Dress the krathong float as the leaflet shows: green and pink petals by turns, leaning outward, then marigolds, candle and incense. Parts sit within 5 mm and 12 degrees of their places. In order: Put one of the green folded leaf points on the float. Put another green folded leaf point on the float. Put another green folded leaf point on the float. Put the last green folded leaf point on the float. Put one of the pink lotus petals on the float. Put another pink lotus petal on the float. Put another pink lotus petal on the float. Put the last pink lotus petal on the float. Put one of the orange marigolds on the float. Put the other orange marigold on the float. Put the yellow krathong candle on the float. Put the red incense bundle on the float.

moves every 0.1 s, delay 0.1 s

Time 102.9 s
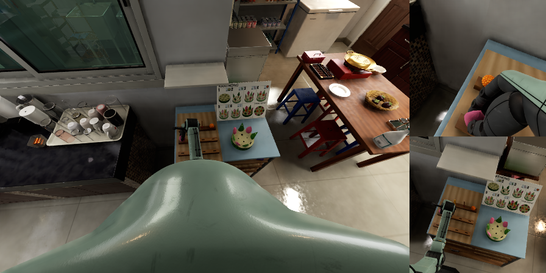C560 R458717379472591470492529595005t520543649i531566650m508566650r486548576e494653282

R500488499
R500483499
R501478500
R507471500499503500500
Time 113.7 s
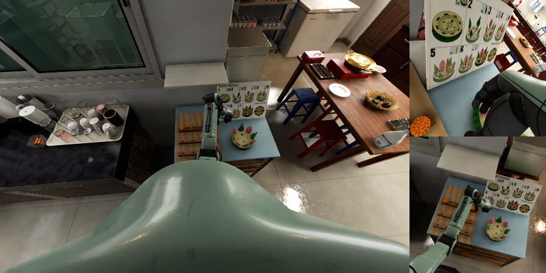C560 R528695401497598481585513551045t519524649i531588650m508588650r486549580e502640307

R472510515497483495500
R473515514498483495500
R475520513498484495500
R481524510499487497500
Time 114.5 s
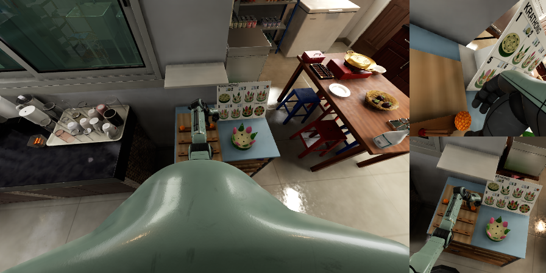C560 R513710409515596476564509576045t519524649i531588650m508588650r486549580e495636312

hold
hold
hold
R500506500
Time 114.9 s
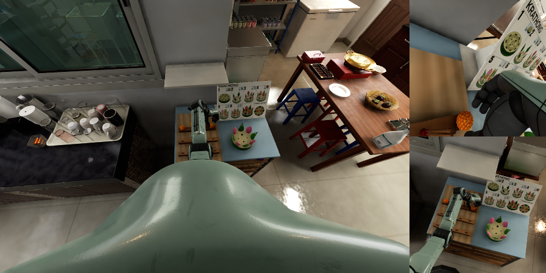C560 R513710409514596476564509576045t519524649i531588650m508588650r486549580e495637312

R500512500501500500500
R500514500
R500515500
R500512501
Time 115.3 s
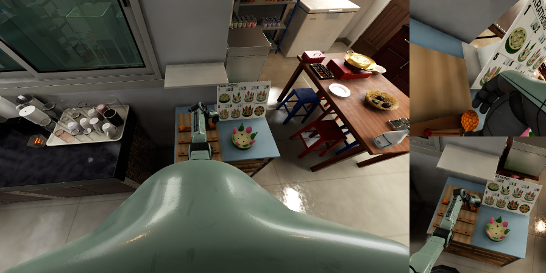C560 R513716409514596477564509576045t519524649i531588650m508588650r486549580e495636313

R500508500
R500503500
hold
hold
Rt500504500i500497500m500497500
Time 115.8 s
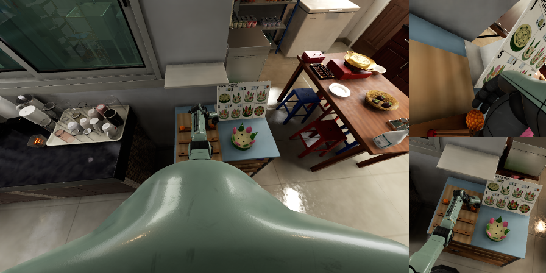C560 R513718409514596477564508576045t519524649i531588650m508588650r486549580e495635314

Rt500505500i500496500m500495500
Rt500505500i500496500
Rt500504500i500496500m500495500
Rt500504500i500496500m500496500
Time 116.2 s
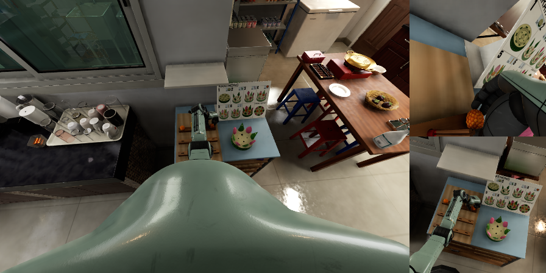C560 R513718409514596477564508576035t520530649i531583650m508583650r486549580e495635314

Ri500496500m500495500
Rt500499500i500496500m500501500
Rt500502500i500499500m500499500
Rt500505499m500499499r500500497
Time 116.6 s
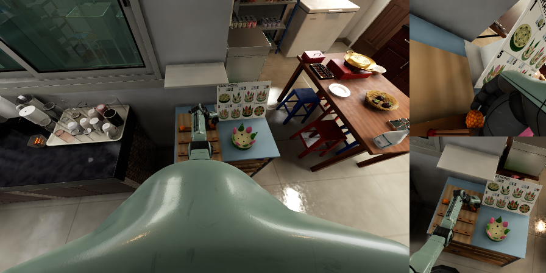C560 R513718409514596477564508576033t520529649i531580650m508582650r486549580e495635314

Rt500507499m500497499r500500496
hold
Rt500505499i500498499r500500497
Rr500501497
hold
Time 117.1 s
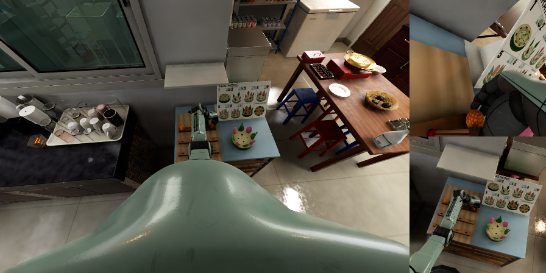C560 R513718409514596477564508576032t520531649i531581650m508582650r486549575e495635314

hold
R500495500
R500489500
R500484500
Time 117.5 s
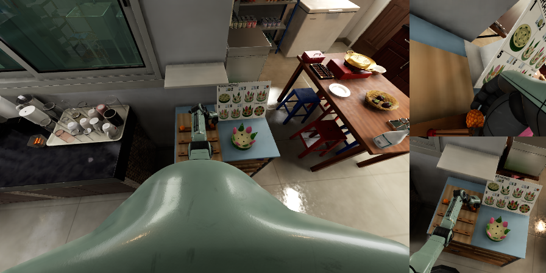C560 R513717409514596477564508576032t519531649i531581649m508582650r486550573e495636313

R501480499
R504473498
R510467495
R521468489
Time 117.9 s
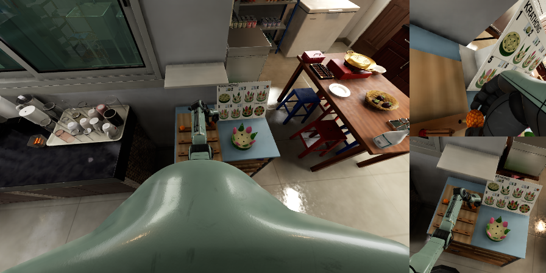C560 R514706408514596478564508577031t519531649i531581649m508582650r486550573e496639309

R531473483
R539482479
R543489477
R545495476
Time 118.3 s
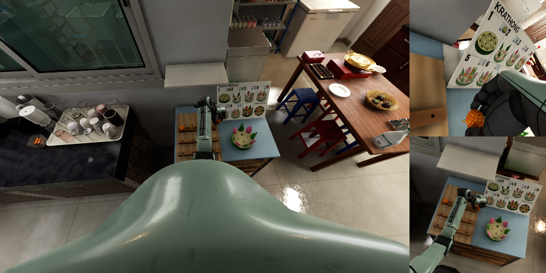C560 R528696401514597478564508577031t519531649i531581649m508582650r486550573e502645301

R545499476499500500500
R544503476
R544505476
R542510477
